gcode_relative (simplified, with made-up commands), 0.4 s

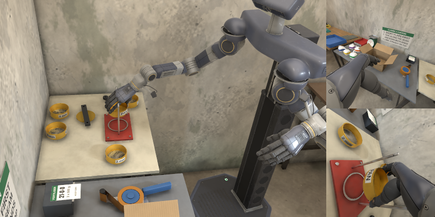R 628 -293 131, 30 -32 -90, 87 49 12, 96, tips 15 -9 124, 21 105 124, 4 104 125, -13 103 121, -28 102 103. L 278 392 380, 49 -50 -71, -78 -62 -11, 96, tips 15 12 123, 21 -106 124, 4 -106 125, -13 -107 122, -28 -104 102. Base. Camera 949 1037 1132, -32 -74 -59, -93 35 7

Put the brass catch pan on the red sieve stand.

T1 G91 G1 X0.2 Y0.3 Z-62.0 A0.0 B0.0 C0.0 S83.0
T2 G91 G1 X0.3 Y0.0 Z-0.1
